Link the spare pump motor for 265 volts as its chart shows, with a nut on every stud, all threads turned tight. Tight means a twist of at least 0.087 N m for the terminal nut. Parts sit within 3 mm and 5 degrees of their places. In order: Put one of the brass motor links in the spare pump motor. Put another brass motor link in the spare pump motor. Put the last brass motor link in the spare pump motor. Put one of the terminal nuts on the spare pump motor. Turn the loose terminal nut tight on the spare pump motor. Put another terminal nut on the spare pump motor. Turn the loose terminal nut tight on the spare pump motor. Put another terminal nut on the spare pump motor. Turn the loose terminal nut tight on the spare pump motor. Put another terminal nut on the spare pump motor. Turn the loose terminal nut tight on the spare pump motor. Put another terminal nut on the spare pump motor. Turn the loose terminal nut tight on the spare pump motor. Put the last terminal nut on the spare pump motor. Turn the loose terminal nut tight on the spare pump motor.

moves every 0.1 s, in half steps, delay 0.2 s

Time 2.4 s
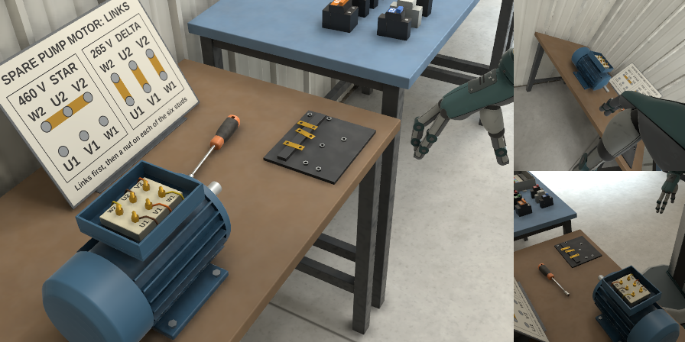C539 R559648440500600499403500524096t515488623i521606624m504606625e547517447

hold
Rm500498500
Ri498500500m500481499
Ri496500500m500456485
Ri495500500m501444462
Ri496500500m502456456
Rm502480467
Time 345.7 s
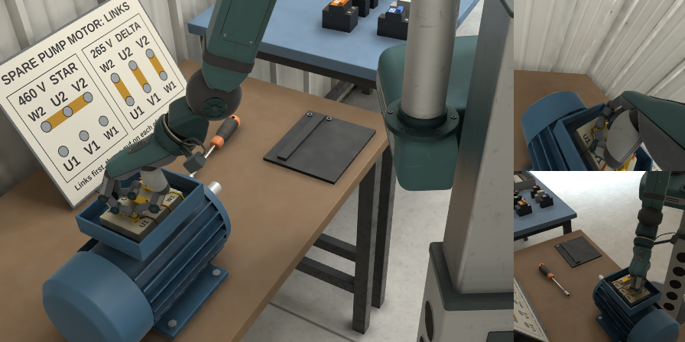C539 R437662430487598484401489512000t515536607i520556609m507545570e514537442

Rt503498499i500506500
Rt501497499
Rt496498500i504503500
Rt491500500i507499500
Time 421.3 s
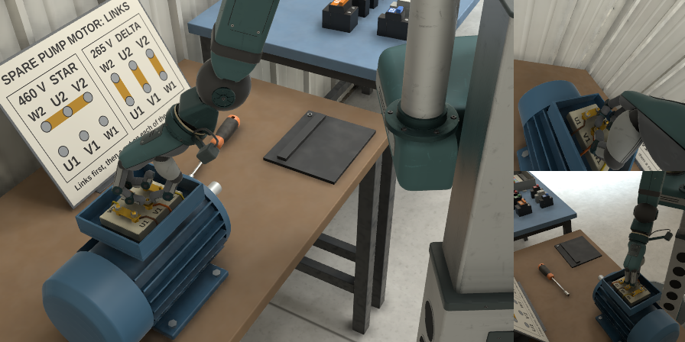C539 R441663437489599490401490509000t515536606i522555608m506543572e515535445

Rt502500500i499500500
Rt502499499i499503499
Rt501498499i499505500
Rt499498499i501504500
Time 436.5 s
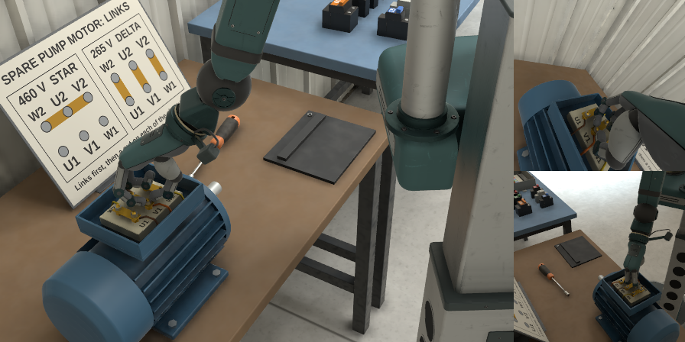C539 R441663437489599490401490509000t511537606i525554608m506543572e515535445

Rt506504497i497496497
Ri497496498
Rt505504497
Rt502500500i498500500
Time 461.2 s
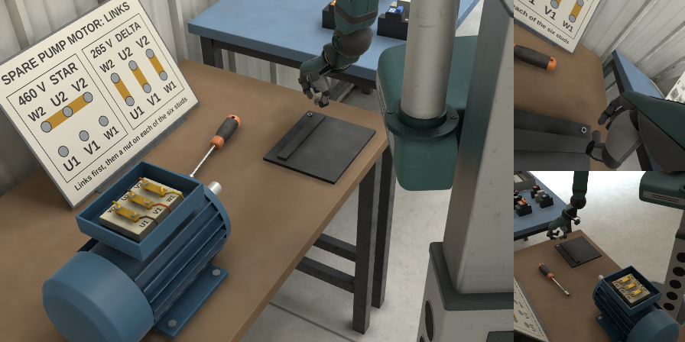C539 R513703560500600500451500587006t518532606i518562608m507543574e541565519

Rt503501501i499504502m500500501
Rt523512502i498517509m499500514
Rt541529495i500548509m497529546
Rt544546483i503568494m497581545
Rt525555470i509561482m499603517
Rt501550468i509536480m501582488
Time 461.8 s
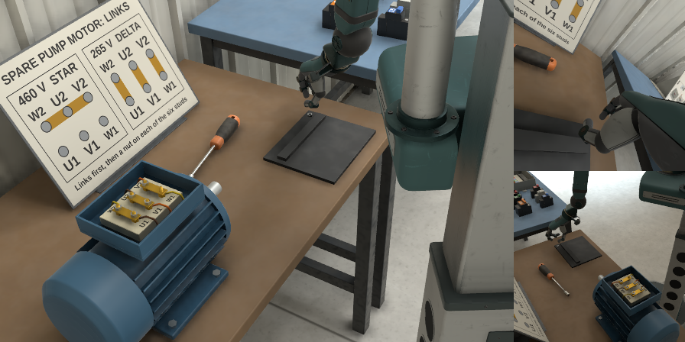C539 R513703560500600500451500587010t548547608i516593619m505551605e541565519

Rt492531477i507514488m501538481
Rt492512491i502500500m500509493
Rt497493506i495478519m499481511
Rt494478514i491444530m499432515
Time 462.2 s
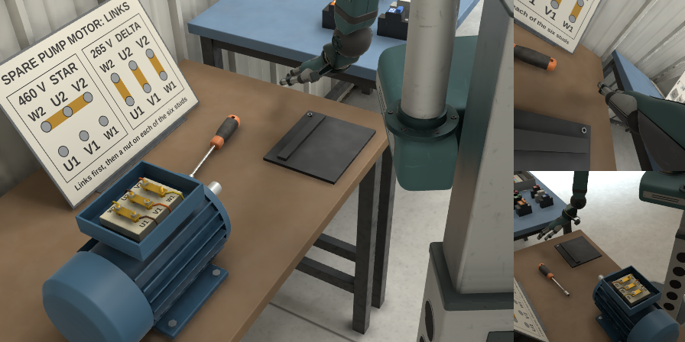C539 R513703560500600500451500587028t561602573i526642599m504648608e541565519

Rt483464514i492419523m501403484
Rt470456504i497428509m503419458
Rt469461494i500455498m502459455
Rt479475494m501490477
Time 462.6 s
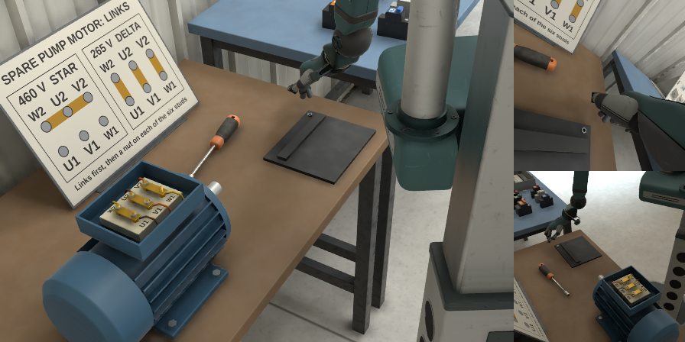C539 R513703560500600500451500587000t549577588i516579629m504565614e541565519

Rt488487497i500498499m500498493
Rt495497497i500498500m500500495
R500500500505500503500t497498498i500498499
R499502497515500510500i500496499
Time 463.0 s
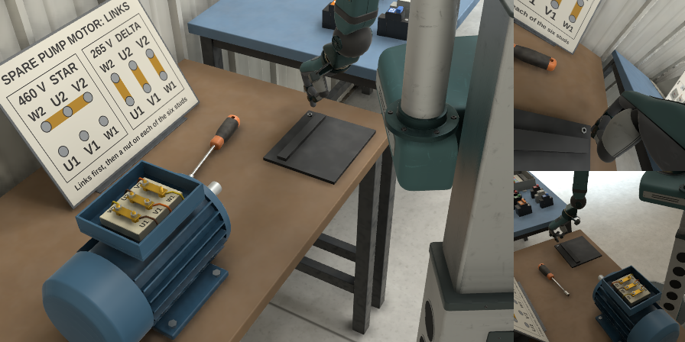C539 R513703560500600500451500587000t523546582i517550625m506543578e541565519

R498502495522500513500
R499502493522500513500
R498502495524498514500i500499500
R499504493524498514500i500501500
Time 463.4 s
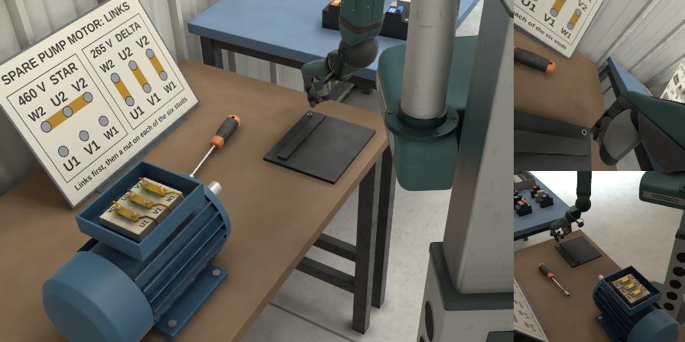C539 R513703560493599512451486586000t521544580i517548624m506544575e540567519

R498504495524498514500i500501500
R498504495524500514500
R498504495524500514500i500502501
R498504495524498514500i500502501
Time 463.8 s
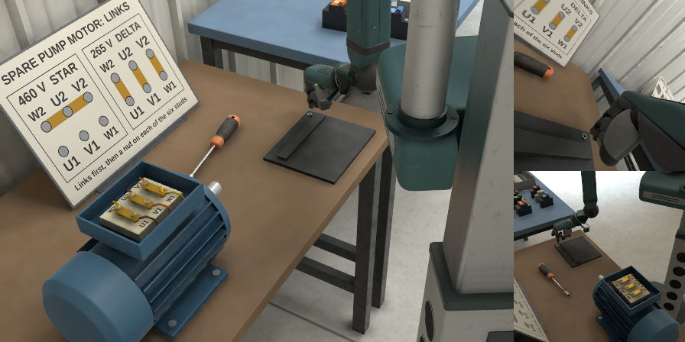C539 R512703559483594529453466581000t521544580i518546624m506544575e539574520

R498508495519500512500
R499514497
R500516500502500501500
R500514500
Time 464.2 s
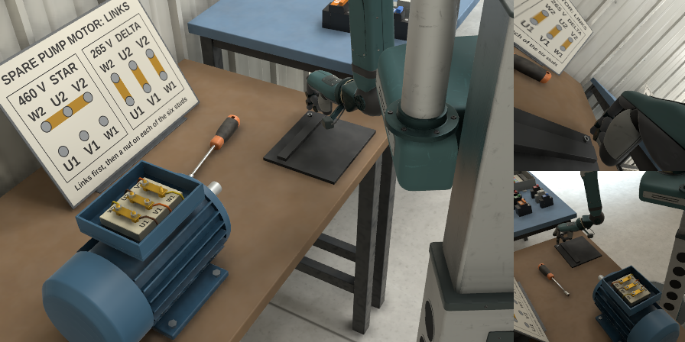C539 R511704559475587543456450575000t521544580i518547624m506544575e538584521

R500510500
R500508500
hold
hold
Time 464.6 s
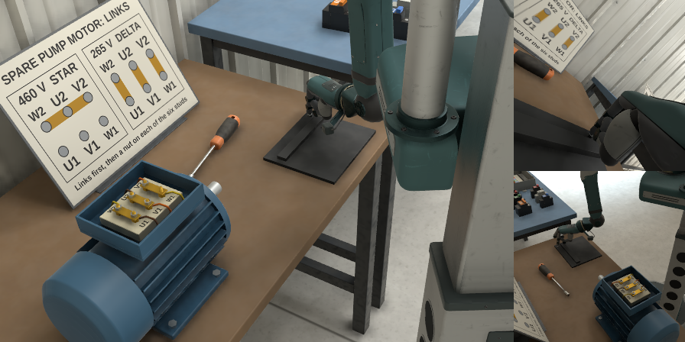C539 R511707559475587543456450575000t521544580i518548624m506544575e538587521

Ri499500500
hold
hold
R500502500
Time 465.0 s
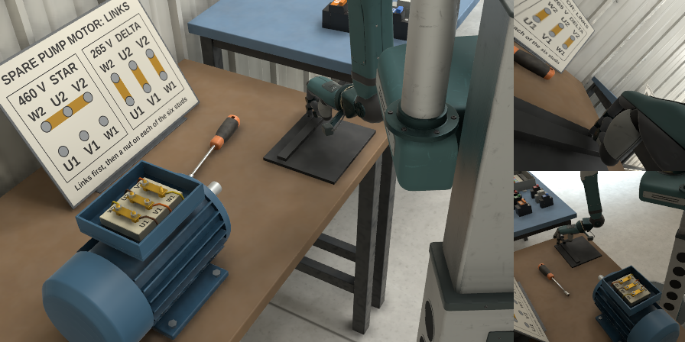C539 R511708559475587543456450575000t521544580i517548624m506544575e538588521

hold
hold
R503500504
R505500507500502500500
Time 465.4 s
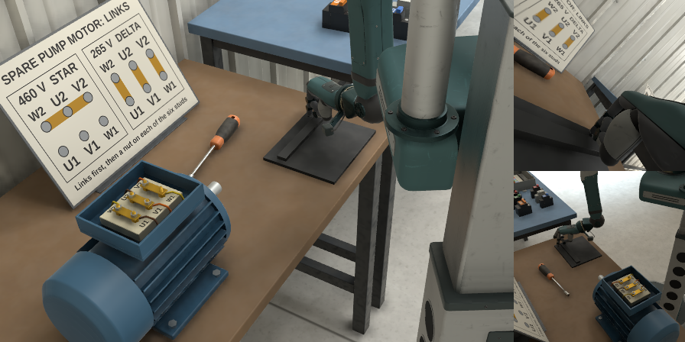C539 R511708559475587543456450575000t521544580i517548625m506544575e538588521

R508500511
R510500512500502500500
R512500508500504500500
R513502504
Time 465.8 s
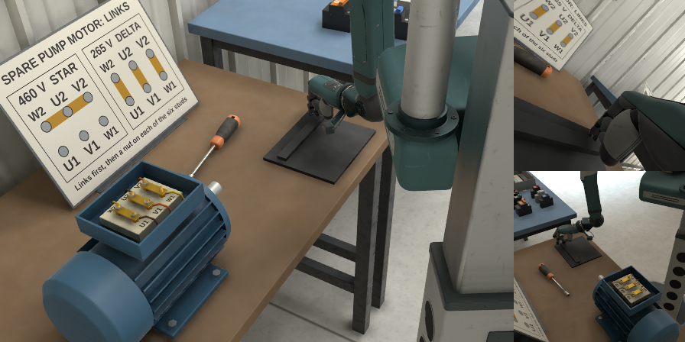C539 R512708561475587543457450576000t521544580i517548625m506544575e539588521

R515502501
R515500496500502500500
R514500494500502500500
R513500491500502500500
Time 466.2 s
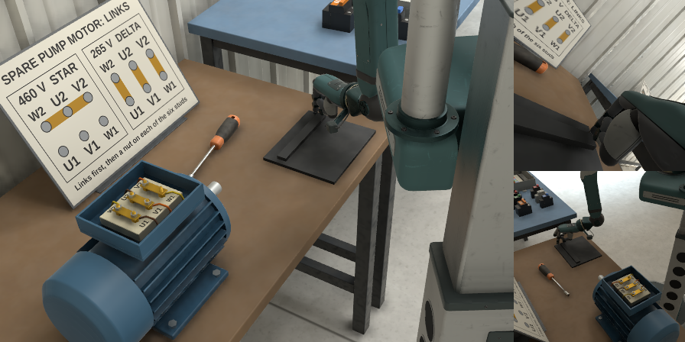C539 R515708561476587544459450576000t521544580i517548625m506544575e540588522

R513500491
R513500491500502500500
R513502491
R515502492500502500500
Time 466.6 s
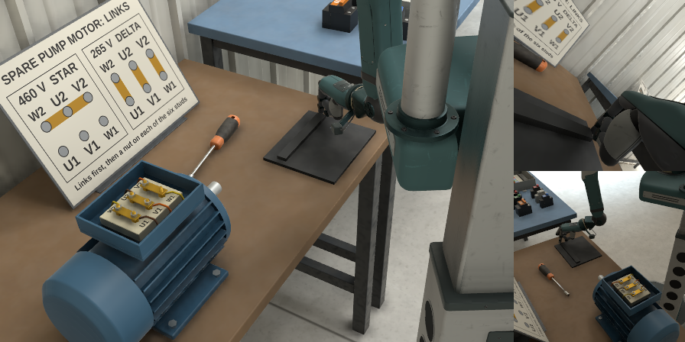C539 R518708559477587544460450577000t521544580i517548625m506544575e541588523

R515500492
R513500491500502500500
R512500490
R509500487
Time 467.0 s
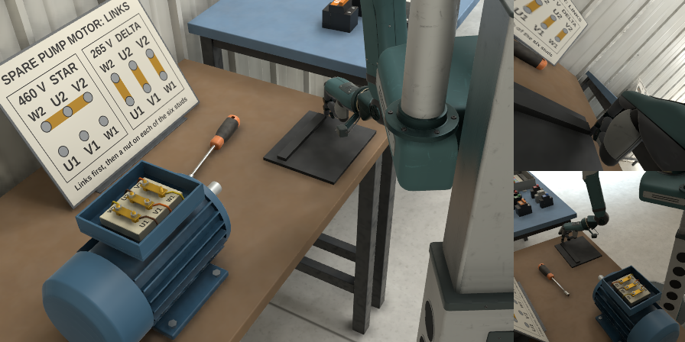C539 R521708557477587544461450577000t521544580i517548625m506544575e542589523

R507500486i500499500
R506502487
R507502486
R507500486
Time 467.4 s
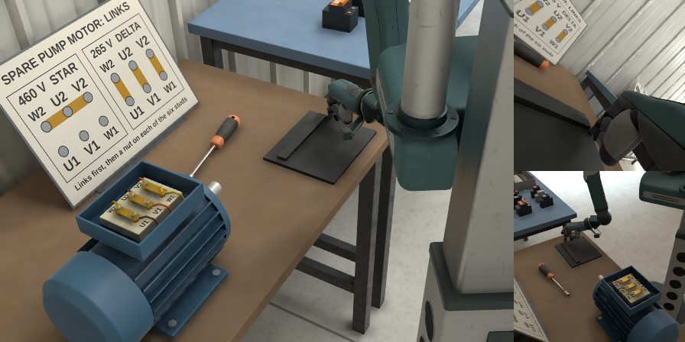C539 R523708555477587544461450578000t521544580i517548624m506544575e543589524

R507500486
R510502489
R512500490
R512500490500502500500
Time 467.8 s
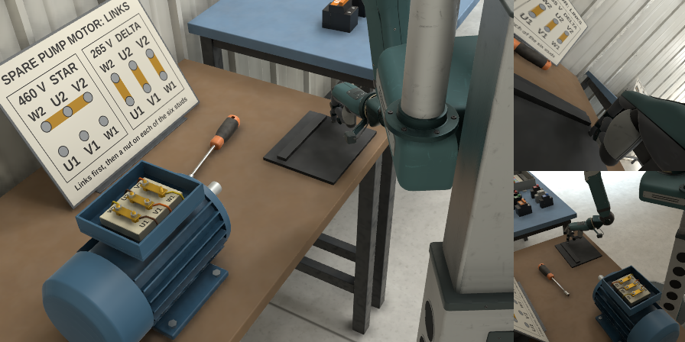C539 R525708552478587544461450578000t521544580i517548624m506544575e543589524

R512502490
R509500491
R505492494
R503486499498500499500
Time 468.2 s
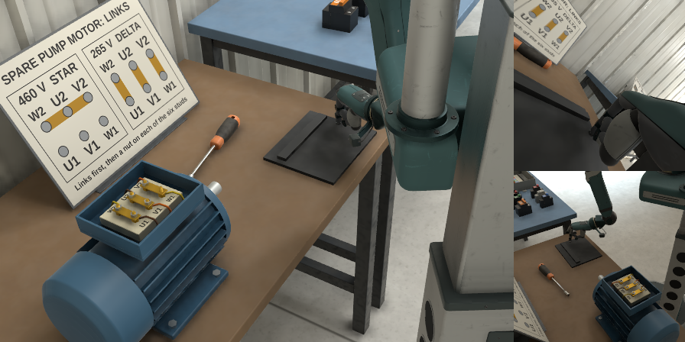C539 R527708549478587545462450578000t521544580i517548625m506544575e544590524

R501484503489500495500
R502484505480502490500
R502486505477502488500
R502490505475502488500
